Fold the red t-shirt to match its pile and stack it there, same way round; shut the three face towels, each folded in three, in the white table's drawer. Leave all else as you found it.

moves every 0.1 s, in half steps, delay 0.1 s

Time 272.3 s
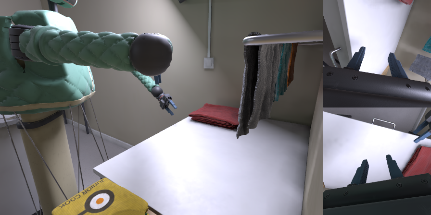C517 R491541504509600498522500598043e489500380 L515598550555553435534415460056e417519679

B443460536
B446463534
B449466532
B454469529
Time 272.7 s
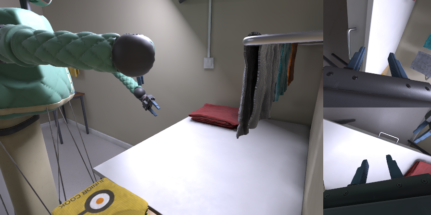C517 R467541502509600499511500599043e478500378 L485598550562553441538415464056e375519669

B461473525
B469479520
L501498497 B478486514
B487492508
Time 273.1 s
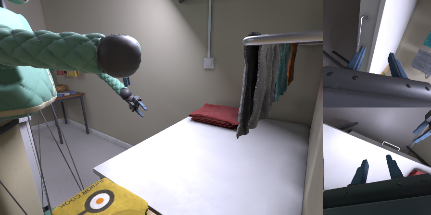C517 R449541499509600500503500600043e469500377 L463599548566553447541415467056e342519657

hold
hold
hold
hold
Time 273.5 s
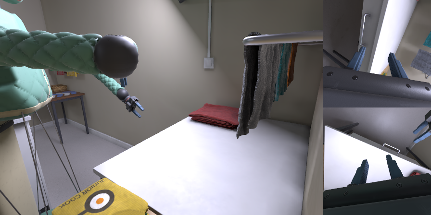C517 R447541499508600500502500600043e468500377 L461599548566553447541415467056e340519656

hold
hold
hold
hold
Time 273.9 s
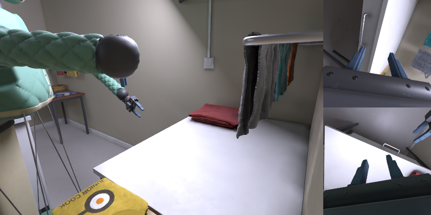C517 R447541498509600500503500600043e468500376 L461599548566553447541415467056e339519656

hold
L500514496499500498500
L500530493497500495497
L504552488493500492500
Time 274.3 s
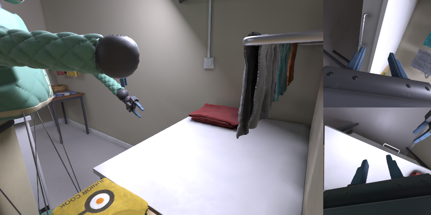C517 R447541499508600500503500600043e468500376 L461600548567552447541415467056e340520656

L509564483491502489497e502578473
L514572480491502489500e500592465
L518570475491502489500e496600458
R498498497 L519566477491500489500
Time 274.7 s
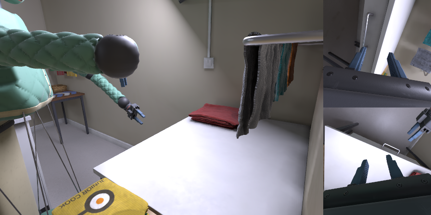C517 R447541498508600500503500600043e468500376 L463613545569545443535411472052e338535651

L522562475492500491500
L526560470495500491500
L533554466496498493500
L536554462496498493500
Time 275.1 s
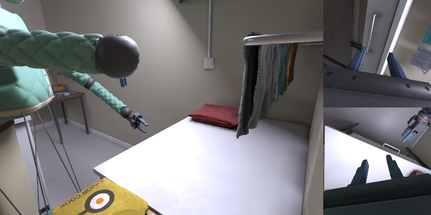C517 R447541498508600500503500600043e468500376 L469627540571537440528407476052e336555641

L541550459496500493500
L546544456495500496500
L549536454498500497500
L551528453
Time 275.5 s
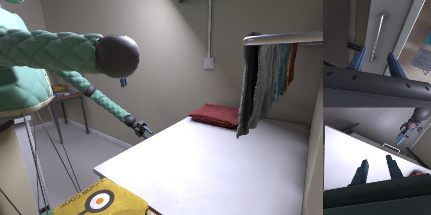C517 R447541498508600500503500600043e468500376 L477638532573532439525405480052e341570630

L550522456
L543514460500498500500
L532508469
L517502485
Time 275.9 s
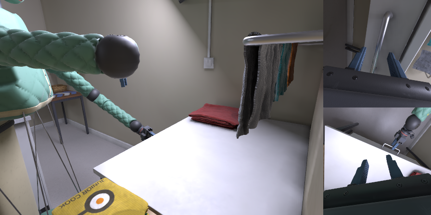C517 R447541498508600500503500600043e468500377 L488643523573531439524405480052e350577620

hold
hold
hold
L498496497500500500481
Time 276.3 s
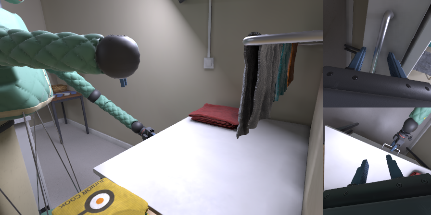C517 R447541498508600500502500600043e468500377 L491644521574531440524405480052e352578618

L498498497
hold
hold
L497496499500500500484
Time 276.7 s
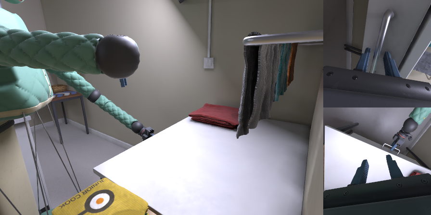C517 R447541498508600500503500600043e468500377 L491644521573531440524405480033e353578618

L497498499
hold
hold
L499498498500500500483
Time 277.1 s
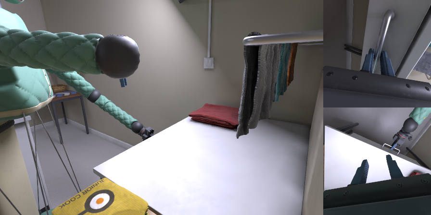C517 R447541498508600500503500600043e468500377 L490644521573531440524405481017e352578618

hold
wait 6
L491496505
L482496513
L467496527
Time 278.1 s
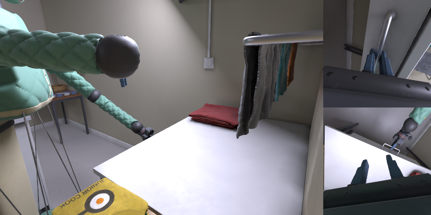C517 R447541498508600500503500600043e468500377 L490645522573531440524405481012e352578618

L455496537
L448496541
L448496541
L449496540
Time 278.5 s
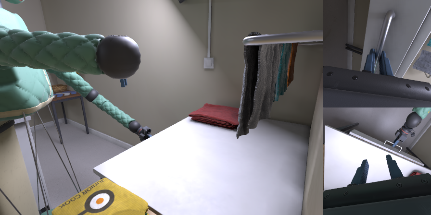C517 R447541498508600500503500600043e468500377 L484645527573531440524405481012e345577622

L451496539
L451496539
L451496539
L450496542
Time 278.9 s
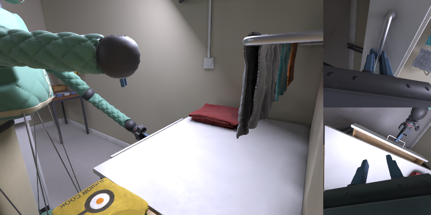C517 R447541498508600500503500600043e468500377 L475645534574531440524405481012e335574627

L451496539
L452496541
L452496541
L450496542
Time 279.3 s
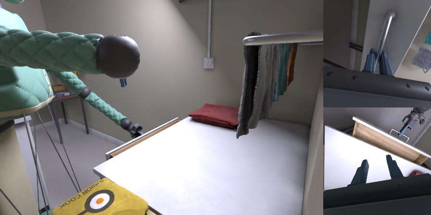C517 R447541498508600500503500600043e468500377 L465645543574531440524405481012e324571632

L452496541
L452496541
L450496542
L450496542
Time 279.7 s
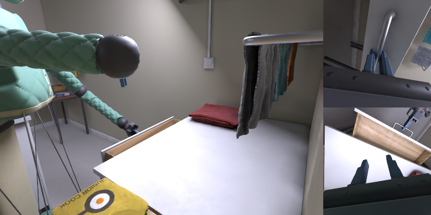C517 R447541498508600500503500600043e468500377 L457645549574530440524405481012e317569634

L452496541
L454496540e476472522
L454496540
L460496534
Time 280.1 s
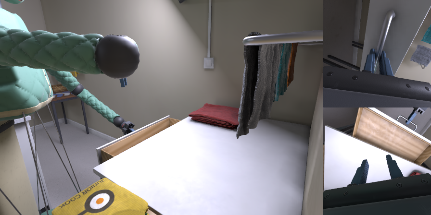C517 R447541498508600500503500600043e468500376 L448645556574530439524405481012e309564637

L469496526
L482496516
hold
hold
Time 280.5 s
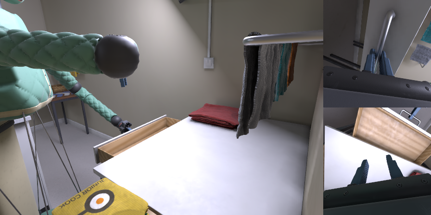C517 R447541498508600500503500600043e468500376 L442645561574531439524405481012e304561639

L496496505502500499510
L495496503502500499528
L497496502
L498496501
hold
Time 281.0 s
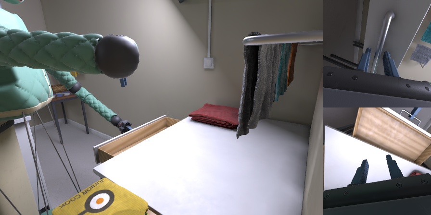C517 R447541498508600500502500600043e468500376 L442644561574531440524405480040e304561639

hold
hold
hold
hold
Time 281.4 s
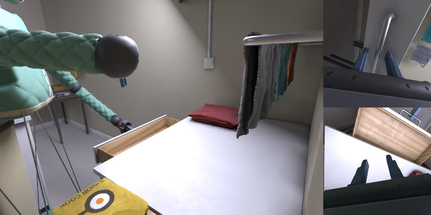C517 R447541498508600500502500600043e468500376 L442645561574531440523405480040e304561639

hold
R497496495 L479490515
R496494489 L460482531500500500504
R493492481 L449472540501498502500
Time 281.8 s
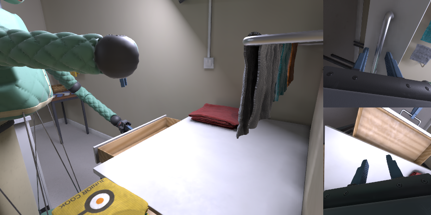C517 R447541498508600500502500600043e468500376 L440644564574531440524405480040e303560640

R494492475500498500500 L451462534503492505500
R499492468 L463448524504482511500
R502492464501496502500 L479440508508474516500
R505492457499494503500 L487432498510470520500
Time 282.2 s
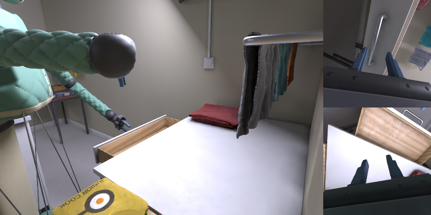C517 R446540493508600500501500600043e467500371 L431635570576536447531407481044e292551644

R509492453499494503500 L487426494511468522500
R509492453499494503500 L486424492510470520500
R509492453 L488420491511470519500
R507492458501496502500 L489422490511468519500
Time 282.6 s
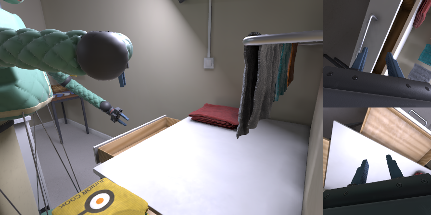C517 R449538483506600500497500600043e463499359 L429618569579553470551415483044e283546645

R505492462501494502500 L489426490510468520500
R503492466499494503500 L489430490504468519500
R500492469 L493434488499468517500
R498492473 L494438483497466518500e523550479
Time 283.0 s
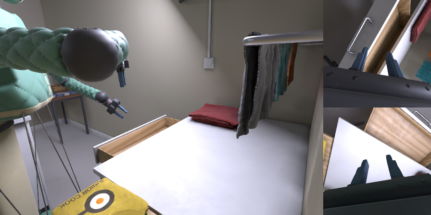C517 R450537476505600500493500600043e460499353 L427606567576564488563423492044e283546645

R497492476500498500500 L496436481497466518500e533560473
R497492476 L498436480496466516500e543568467
R497494476499496503500 L501436478494466518500e557574463
R497494476 L502440476495468519500e572582457
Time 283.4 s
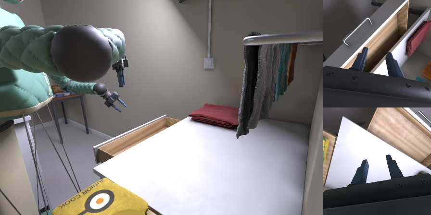C517 R450536472504600500492500600043e458498348 L427593564568573504572432512044e289556640

R498492478 L503440475497468518500e587584450
R496492479500498500500 L502440473497466518500
R496492479500496500500 L502442473497466518500
R495492480e490494480 L504444472497466518500
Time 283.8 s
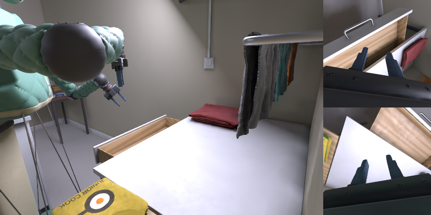C517 R450535467503600500490500600043e456497344 L427581559556582516575442532044e305573631

R496492481501498502500e491492485 L504444472496466516500
R496494486 L503456477497474514500e601534455
R497498490 L501472483499482510500e580496494
R496496493500498500500 L500476488498486508500e574452533
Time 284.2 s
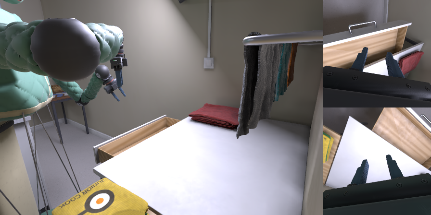C517 R450535464502600500489500599043e454496340 L428571554542587523573452549044e326584619

R495496496 L501478490497488507500e577418558
R497494495 L499478491497486507500e580396571
R496496493 L500476488497486507500e582392562
R495496491500498500500 L500474488495484508500e579392553
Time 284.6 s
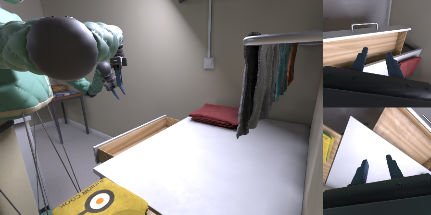C517 R449534463502600500488500599043e453495339 L429567551536590526570456556044e341570630

R495496491 L499472487494482509500e573402540
R497494490 L499470487494480509500e568412527
R496494489501498502500 L500462481490474506500e568418520
R494494487 L500456477487468506500e567424511
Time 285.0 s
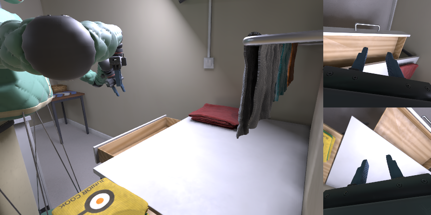C517 R449534461502600500487500599043e452495337 L429561549527592527563461567044e356549639

R494494487498498501500 L500454472485464507500e566432505
R494494487498498501500 L501452471484464505500e559442497
R494494487500498500500 L502454473484464505500e549454496
R494494487500498500500 L500456472484466505500e543466490
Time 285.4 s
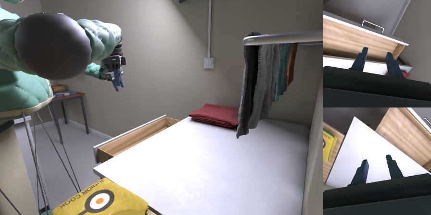C517 R448533459501600500485500599043e450495334 L430551543517596522542473586044e371532641

R496494489500496500500 L500456472484466505500e539470488
R496494489 L501458471485466507500e539466491
R496494489500498500500 L502458473485464507500e535458495
R495496491500498500500 L501460471486464504500e532458495
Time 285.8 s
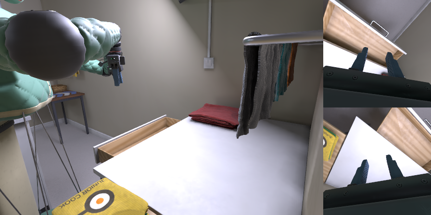C517 R448532456501600500483500599043e449494332 L431543537508599515519484597044e379524639

R495496491 L501462471486466504500e527456498
R495494491501498502500 L501462471484466505500e524452497
R493494492 L500464472484466505500e520452498
R492496495498496501500 L500466472487468506500e517458501
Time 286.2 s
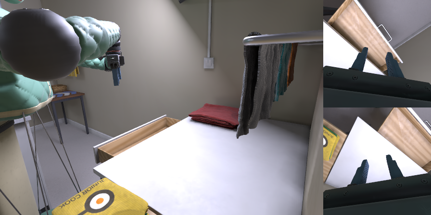C517 R448532455500600500482500598043e448494331 L431536532503600507497493600044e383516639

R493496497 L501474478490474503500e513466502
R496496498 L501482486492482502500e507476500
L498490492
hold
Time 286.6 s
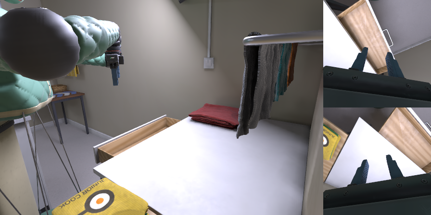C517 R447532454500600500480500598043e448494330 L432532528500600500481500598044e386508640

L497498499500500500500
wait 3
R497496502 L496498500
L497498502
hold
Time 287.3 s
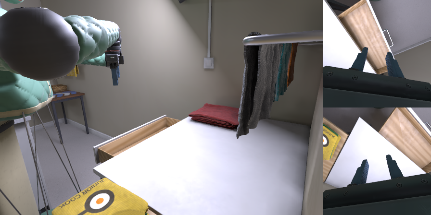C517 R447532454500600500480500598043e448494330 L432532528500600500481500598044e386508640

hold
R497498499
hold
B499498497
B498494489
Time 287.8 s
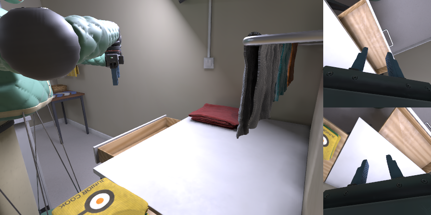C517 R447532454500600500480500598043e448494330 L432532528500600500481500598044e386508640

B496488478
B494481467
B493476457
B491471447
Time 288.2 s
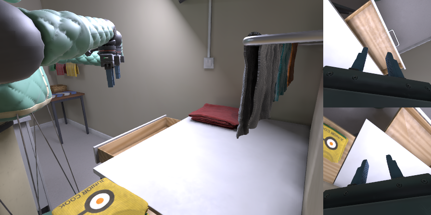C517 R445531439500600499487501599043e438494317 L435532513500600500488500599044e396508630

B489466438
B487462431
B486460427
B484456420
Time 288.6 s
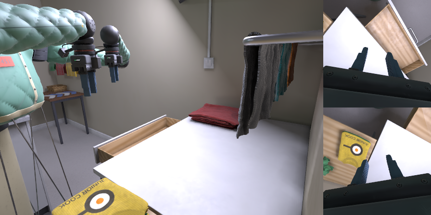C517 R436532399500600500506500600043e410494283 L440532474500600500506500600044e420508599

B484455417
B484456418
B484454416
B484455418
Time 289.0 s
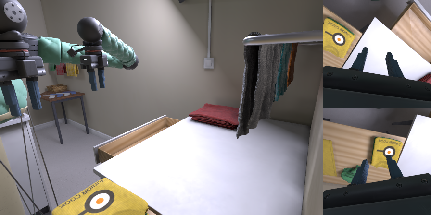C517 R412532351500600500529500596043e361493246 L434532423500600500530500595044e445507550

B485457422
L498498504 B486460426
B488464434
B489467441
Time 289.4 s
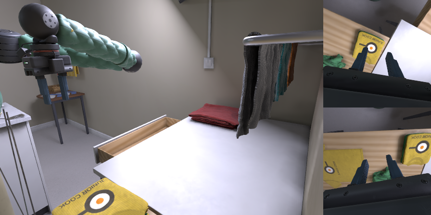C517 R381532312500600500550500587043e306493221 L418531377500600501550499587044e457508498

B490472449
B492477458
B495483469
R501498506500500500500 B497489480
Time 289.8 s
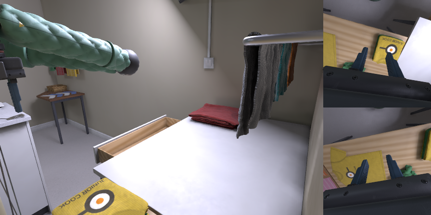C517 R357531292500600500561500579043e268494211 L403531351500600501562499579044e458508463

R503498505
hold
hold
hold
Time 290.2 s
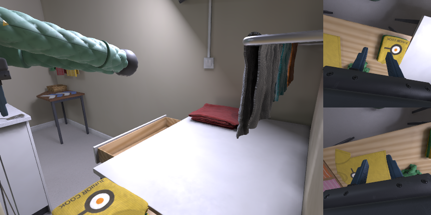C517 R354532289500600500563500577043e259494210 L401532347500600500564500577044e458508455

hold
hold
hold
hold
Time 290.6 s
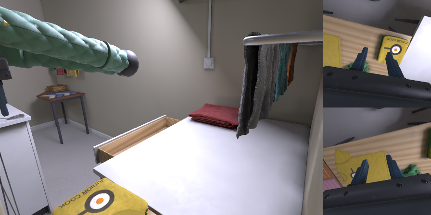C517 R353531289500600500563500577043e258494210 L401532347500600500564500577044e458508454

hold
hold
B498504500
B494512500
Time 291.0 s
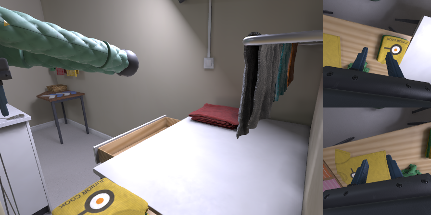C517 R354532290500600500563500578043e258494210 L401532348500600501563500577044e458508455

B489522499
B485531499
B480540499
B476548500
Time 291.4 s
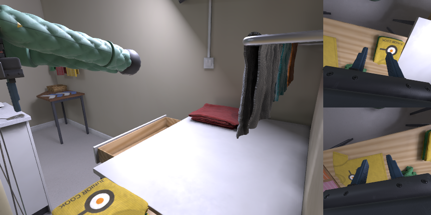C517 R356532303500600500563500577043e262493224 L404532361500600501564499577044e461507469

B474553500
B472557500
B471560499
B469562499
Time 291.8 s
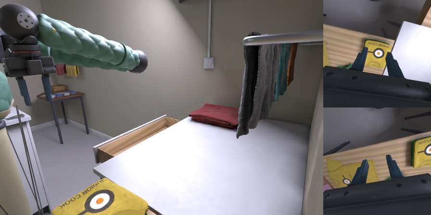C517 R361531325500600500563500577043e265494242 L409532383500600500564500577044e466508486

B470560500
B472557500
B474553500
B476548500
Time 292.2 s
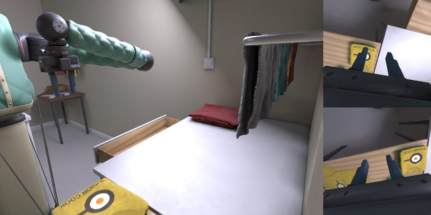C517 R368531355500600500564500577043e272494275 L416532413500600500564500577044e473508518

B479542500
B484532499
B489523500
B493514500
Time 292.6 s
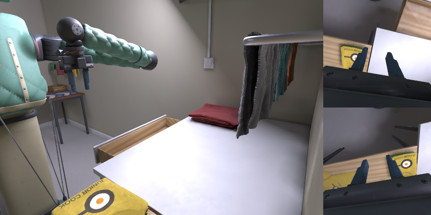C517 R372531369500600500564500577043e275494288 L419532427500600500564500577044e477508531

B497507500
B500507502
B501513504
B502522506
